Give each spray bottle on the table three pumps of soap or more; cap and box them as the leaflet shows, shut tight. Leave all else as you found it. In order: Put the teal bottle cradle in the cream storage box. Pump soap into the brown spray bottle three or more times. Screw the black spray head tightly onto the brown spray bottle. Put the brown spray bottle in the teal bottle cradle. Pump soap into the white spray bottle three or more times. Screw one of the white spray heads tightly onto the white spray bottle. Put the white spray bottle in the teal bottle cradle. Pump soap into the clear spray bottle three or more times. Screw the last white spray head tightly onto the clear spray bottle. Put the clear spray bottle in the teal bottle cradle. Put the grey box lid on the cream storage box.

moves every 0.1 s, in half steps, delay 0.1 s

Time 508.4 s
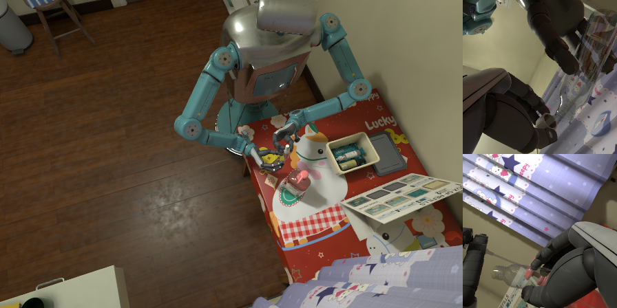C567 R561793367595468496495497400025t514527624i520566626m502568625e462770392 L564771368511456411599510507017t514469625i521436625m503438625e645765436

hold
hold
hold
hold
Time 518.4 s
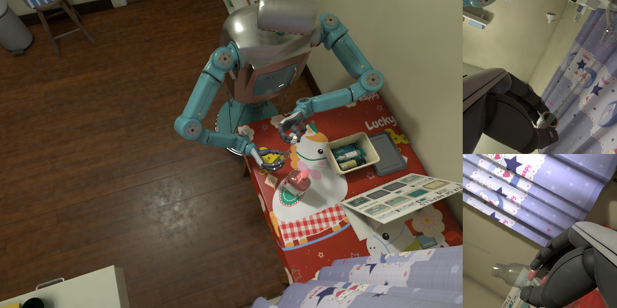C567 R561792367594467496495496400025t515525625i521565625m504566625e463769392 L565749369511457410599509508017t516470625i521437625m505439624e651751435

hold
hold
hold
hold
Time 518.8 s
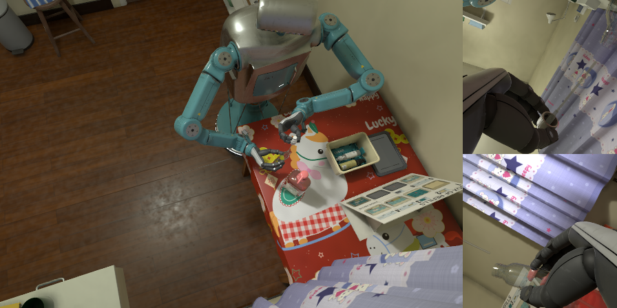C567 R561792367594467496495496400025t515525625i521565625m504566625e463769392 L565749369511457410599509508017t516470625i521437625m505439624e651751435

hold
hold
hold
hold
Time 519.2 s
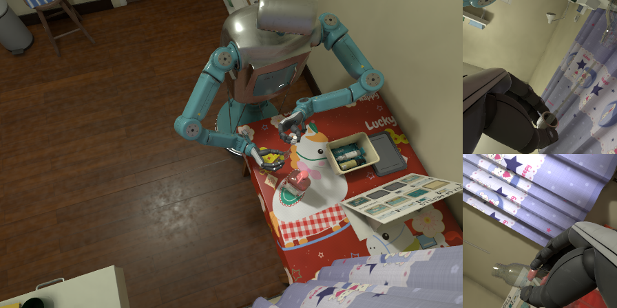C567 R561792367594467496495496400025t515525625i521565625m504566625e463769392 L565749369511457410599509508017t516470625i521437625m505439624e651751435

hold
hold
hold
hold
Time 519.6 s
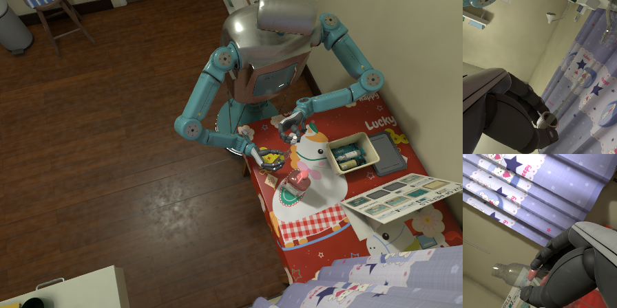C567 R561792367594467496495496400025t515525625i521565625m504566625e463769392 L565749369511457410599509508017t516470625i521437625m505439624e651751435

hold
hold
hold
hold
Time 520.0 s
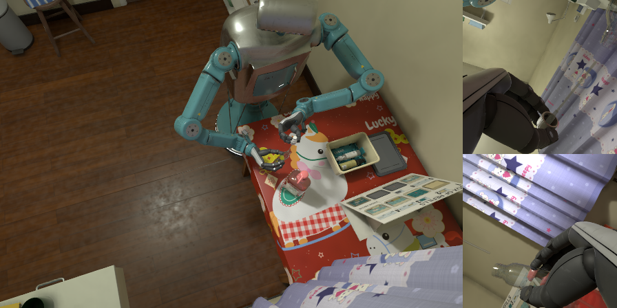C567 R561792367594467496495496400025t515525625i521565625m504566625e463769392 L565749369511457410599509508017t516470625i521437625m505439624e651751435

Lt500481494m500506498
hold
hold
hold
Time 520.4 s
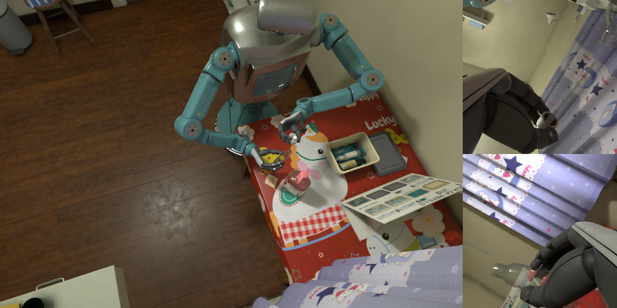C567 R561792367594467496495496400025t515525625i521565625m504566625e463769392 L565749369511457410599509508017t515470624i521437625m505439624e651751435

hold
hold
hold
hold
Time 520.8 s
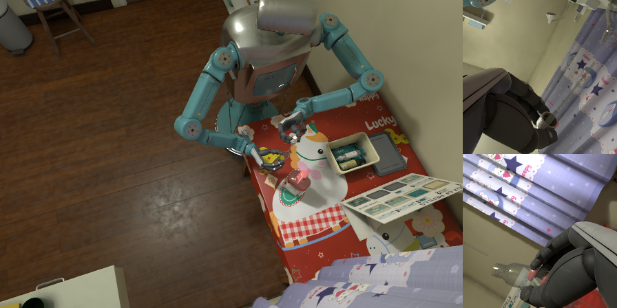C567 R561792367594467496495496400025t515525625i521565625m504566625e463769392 L565749369511457410599509508017t515469624i521437625m504439625e651751435

hold
hold
hold
hold
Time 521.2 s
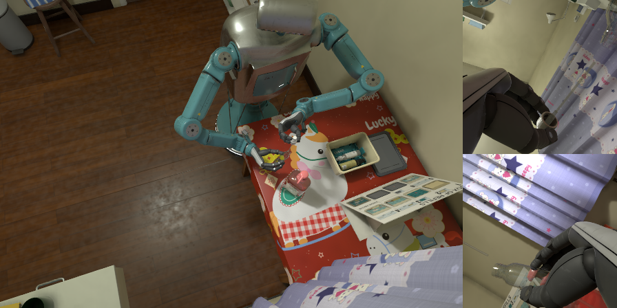C567 R561792367594467496495496400025t515525625i521565625m504566625e463769392 L565749369511457410599509508017t515469624i521437625m504439625e651751435

hold
Rt501513497
hold
hold
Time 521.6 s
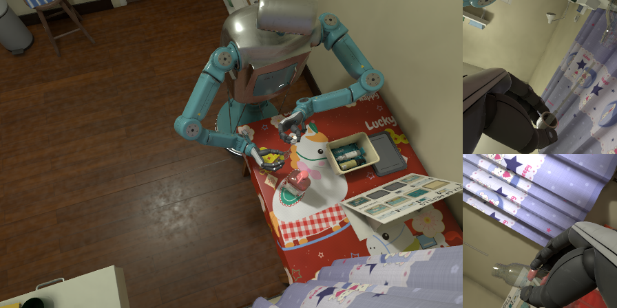C567 R561792367594467496495496400025t515525625i521565625m504566625e463769392 L565749369511457410599509508017t515469624i521437625m504439625e651751435

hold
Lt502482494i500510497m500507497
hold
hold
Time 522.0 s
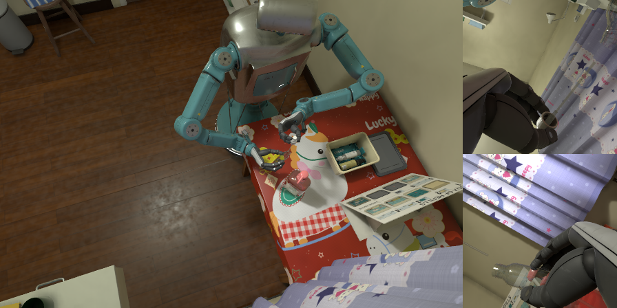C567 R561792367594467496495496400025t515525625i521565625m504566625e463769392 L565749369511457410599509508017t515469624i521437625m504439625e651751435

hold
hold
hold
hold
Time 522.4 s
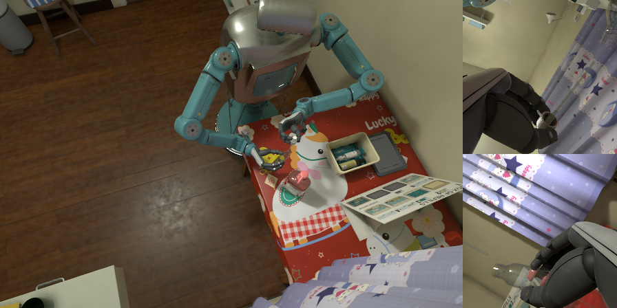C567 R561792367594467496495496400025t515525625i521565625m504566625e463769392 L565749369511457410599509508017t515469624i522437625m504439625e651751435

hold
hold
hold
hold
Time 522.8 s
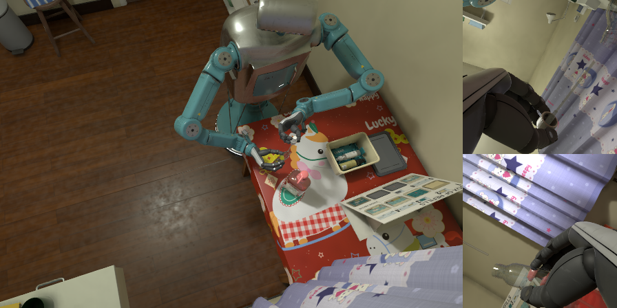C567 R561792367594467496495496400025t515525625i521565625m504566625e463769392 L565749369511457410599509508017t515469624i522437625m504439625e651751435

hold
hold
hold
hold
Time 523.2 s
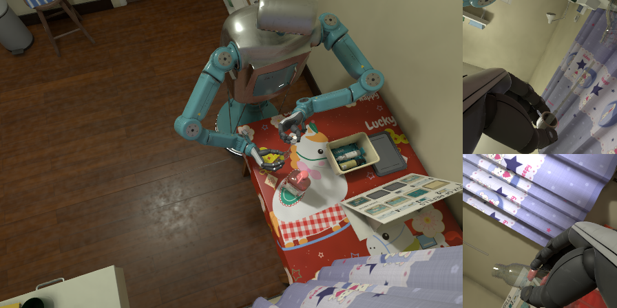C567 R561792367594467496495496400025t515525625i521565625m504566625e463769392 L565749369511457410599509508017t515469624i522437625m504439625e651751435

Lt503482494
hold
hold
hold
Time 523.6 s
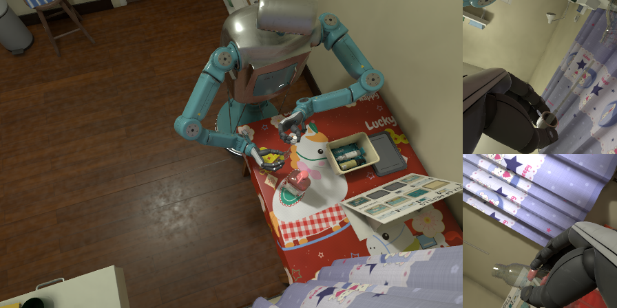C567 R561792367594467496495496400025t515525625i521565625m504566625e463769392 L565749369511457410599509508017t516469624i522436625m504439624e651751435

hold
Rt503513497
hold
hold
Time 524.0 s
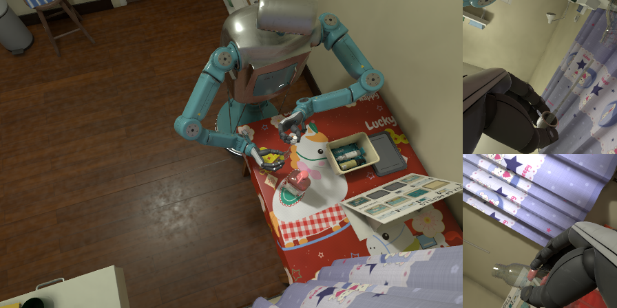C567 R561792367594467496495496400025t515525625i521565625m504566625e463769392 L565749369511457410599509508017t516469624i522436625m504439624e651751435

hold
hold
hold
hold
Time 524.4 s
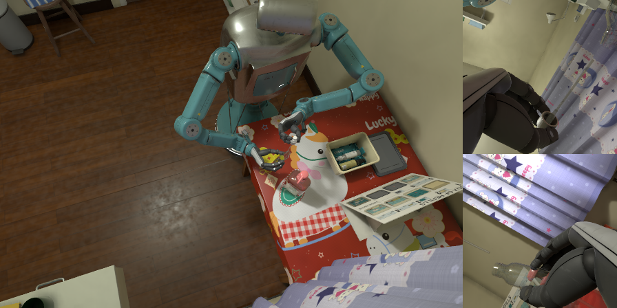C567 R561792367594467496495496400025t516525625i521565625m504566625e463769392 L565749369511457410599509508017t516469624i522436625m504439624e651751435

hold
hold
hold
hold
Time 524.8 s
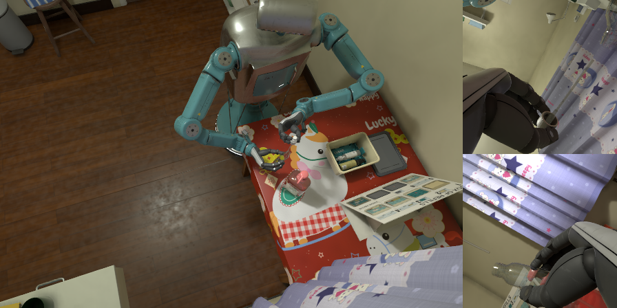C567 R561792367594467496495496400025t516525625i521565625m504566625e463769392 L565749369511457410599509508017t516469624i522436625m504439624e651751435

Rt501513496
hold
hold
hold
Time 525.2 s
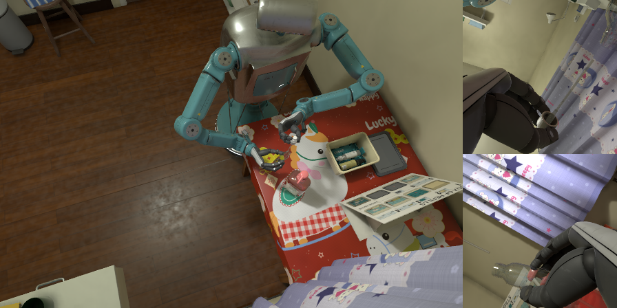C567 R561792367594467496495496400025t515525624i521565625m504566625e463769392 L565749369511457410599509508017t516469624i522436625m504439624e651751435

hold
hold
Lt500482495i498511497m500507497
hold
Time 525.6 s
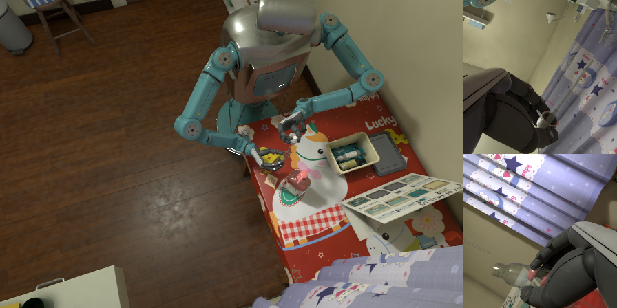C567 R561792367594467496495496400025t515525624i521565625m504566625e463769392 L565749369511457410599509508017t516469624i522436625m504439624e651751435

hold
hold
hold
hold
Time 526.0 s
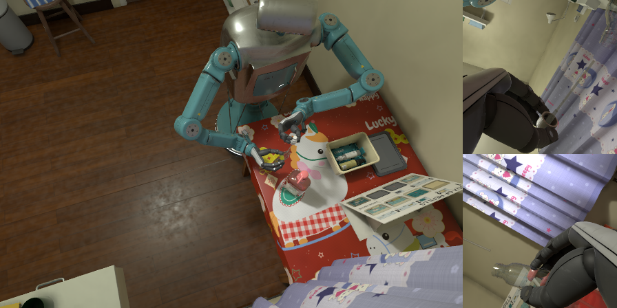C567 R561792367594467496495496400025t515525624i521565625m504566625e463769392 L565749369511457410599509508017t516469625i521436625m504439624e651751435

hold
hold
hold
hold
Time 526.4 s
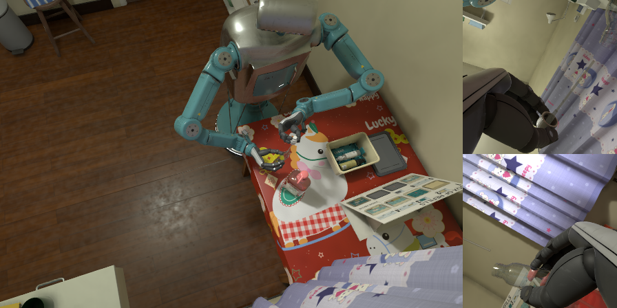C567 R561792367594467496495496400025t515525624i521565625m504566625e463769392 L565749369511457410599509508017t516469625i521436625m504439624e651751435

hold
hold
hold
hold
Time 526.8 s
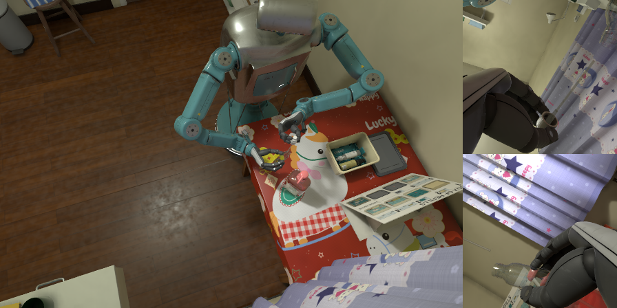C567 R561792367594467496495496400025t515525624i521565625m504566625e463769392 L565749369511457410599509508017t516469625i521436625m504439624e651751435

hold
hold
hold
hold
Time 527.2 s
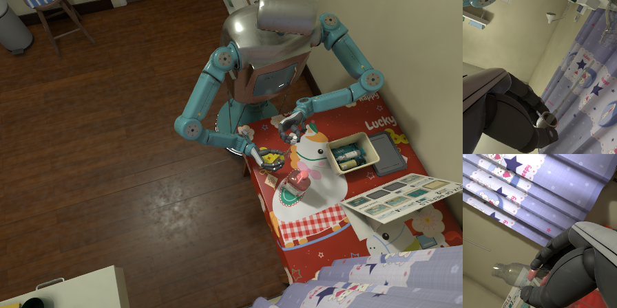C567 R561792367594467496495496400025t515525624i521565625m504566625e463769392 L565749369511457410599509508017t516469625i521436625m504439624e651751435

Rt500513497
hold
hold
Lt499482494
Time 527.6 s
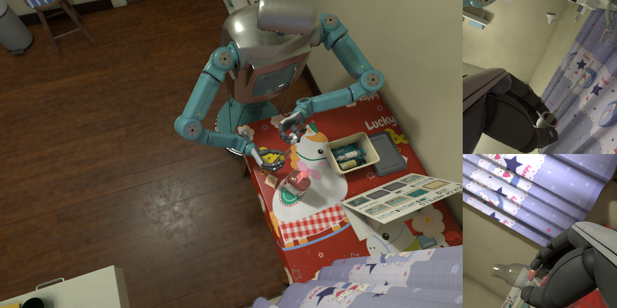C567 R561792367594467496495496400025t514526624i521565625m504566625e463769392 L565749369511457410599509508017t516469625i521436625m504439624e651751435

R500500500499500496500
R502500498502500489500
R505502495504498481500
R507502494507498474500
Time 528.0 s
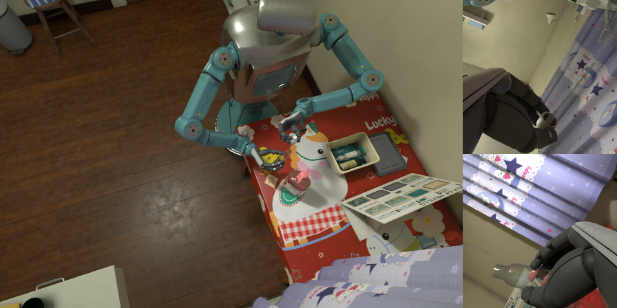C567 R561792367593464496495497400025t514526624i521565625m504566625e464770392 L565749369511457410599509508017t514469625i521436625m504439624e651751435

R507502492506500472500t502513498
R505502493505500474500
R503500495504500481500
R502500498504500489500
